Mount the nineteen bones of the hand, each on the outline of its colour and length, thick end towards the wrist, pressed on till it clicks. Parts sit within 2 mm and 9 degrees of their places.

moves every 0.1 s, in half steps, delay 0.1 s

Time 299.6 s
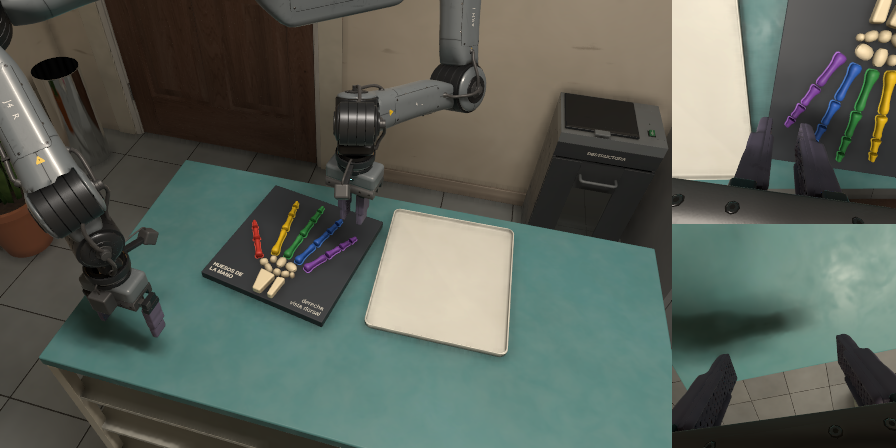C545 R416703387500600500594500467094e381584429 L514689437500600500411500545023e570654498

L511532500500494500500
L520544498500492500500
L530556498500490500500
L539564497500488500500
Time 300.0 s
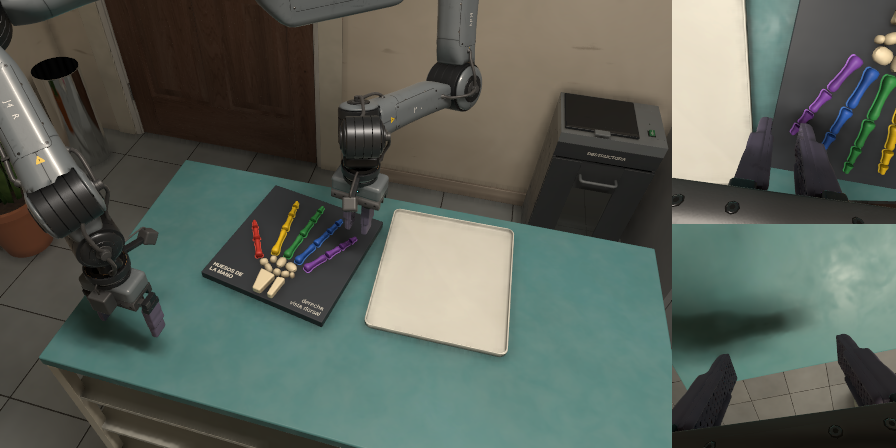C545 R416703387500600500594500467094e381584429 L518697437500600501409500541023e569656502

L542564495500486500500
L537562496498486499500
L531558496498488499500
L524550498500490500500
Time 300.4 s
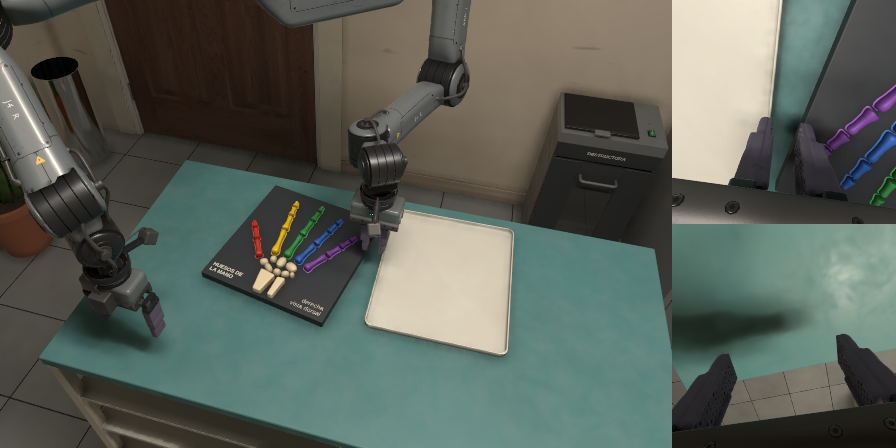C545 R416703387500600500594500467094e381584429 L527711436500600500405500531023e565658510

L515536499
L507526498
L503516499
L500508500
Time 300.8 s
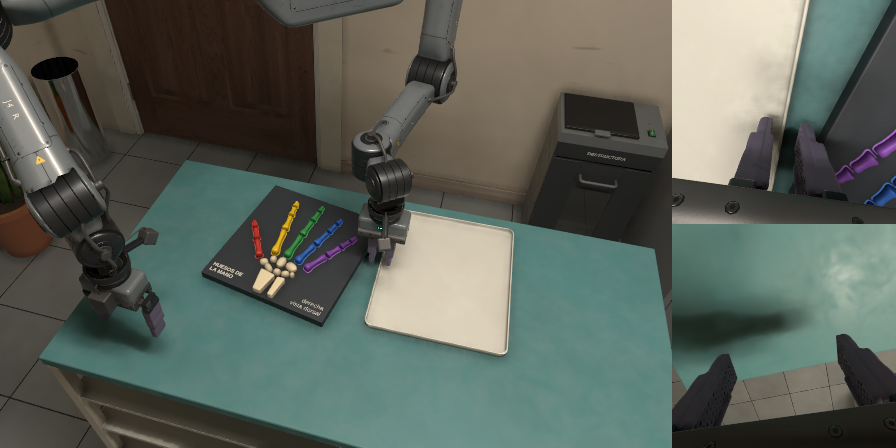C545 R416703387500600500594500467094e381584429 L530719436500600501404499528023e559659514

L500510500
L500516500
L502514501
L506508500
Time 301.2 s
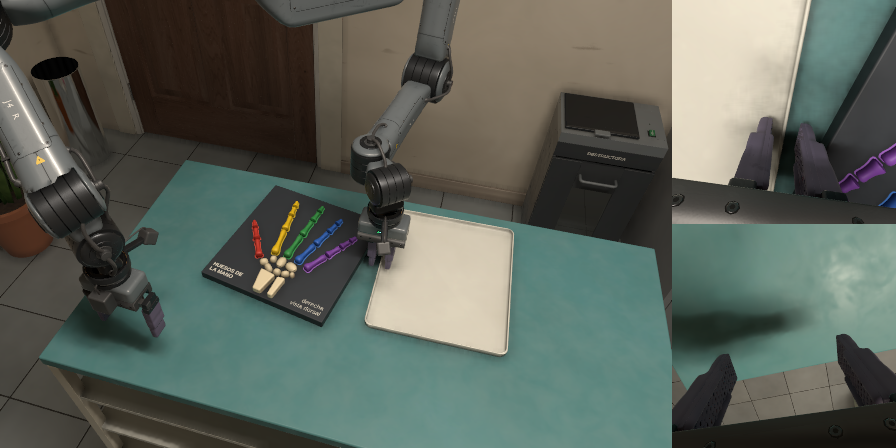C545 R416703387500600500594500467094e381584429 L530722436500600501404500528023e557659515

L514504496
L519500494
L527500495
L539500492
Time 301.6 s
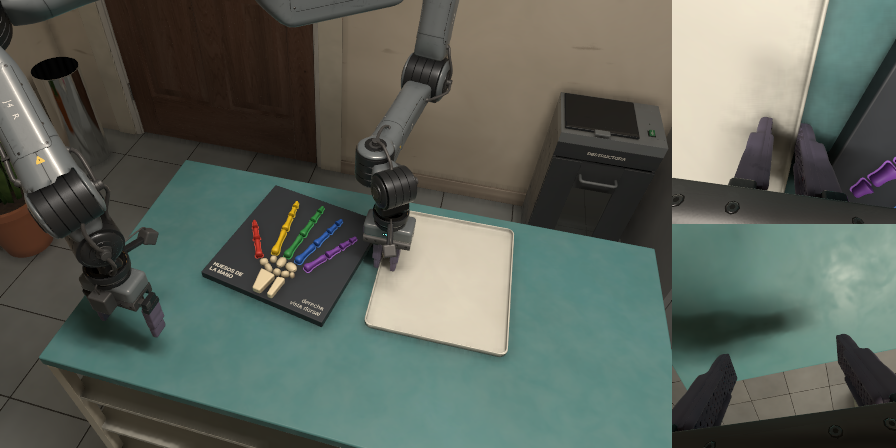C545 R416703387500600500594500467094e381584429 L533722435500600501404499529024e556659516

L546500490
L548500489
L548500491
L543500492
